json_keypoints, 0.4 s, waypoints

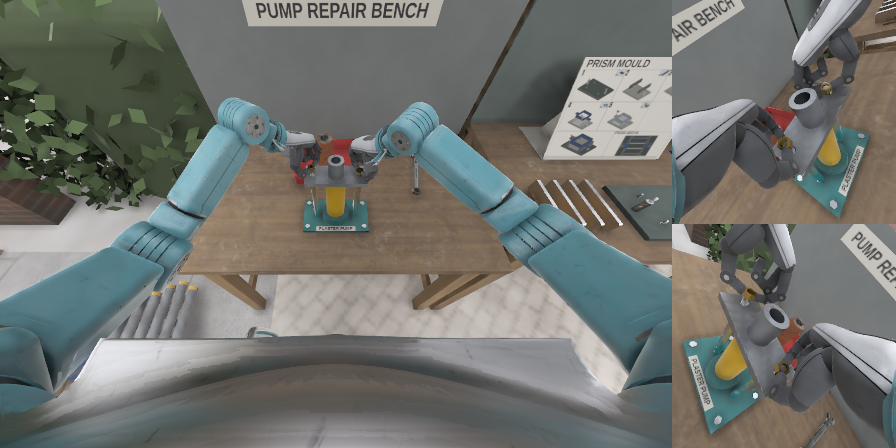R 551 -67 207, 1 2 -100, 86 50 2, 7, tips 17 31 106, 18 61 108, 6 45 63. L 549 65 216, -11 -19 -98, -87 49 0, 6, tips 18 -32 106, 18 -61 107, 6 -45 63. Base. Head 0 58. Camera 111 0 651, 53 0 -85, 0 -100 0
{"right": {"points": [549.8, -69.5, 326.9, 539.1, -73.8, 206.7, 562.3, -60.2, 207.1], "thumb": [17.1, 31.3, 106.5], "index": [17.9, 61.1, 107.8], "middle": [6.4, 45.3, 63.0]}, "left": {"points": [561.4, 87.8, 333.7, 537.4, 71.8, 216.5, 559.9, 59.0, 216.5], "thumb": [17.5, -32.0, 106.2], "index": [18.3, -61.2, 107.0], "middle": [6.2, -44.8, 63.0]}, "base": [0.0, 0.0, 0.000], "head": [-0.001, 1.014]}

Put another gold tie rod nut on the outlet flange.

{"right": {"points": [549.8, -69.1, 326.2, 542.0, -71.8, 206.1, 559.3, -61.7, 206.4], "thumb": [17.4, 34.6, 104.5], "index": [19.1, 55.0, 105.1], "middle": [6.4, 45.4, 63.0]}, "left": {"points": [562.3, 84.4, 332.0, 539.8, 71.0, 214.4, 557.2, 61.1, 213.9], "thumb": [17.6, -35.7, 104.6], "index": [19.3, -55.5, 104.6], "middle": [6.2, -44.8, 62.9]}, "base": [0.2, 0.0, 0.000]}
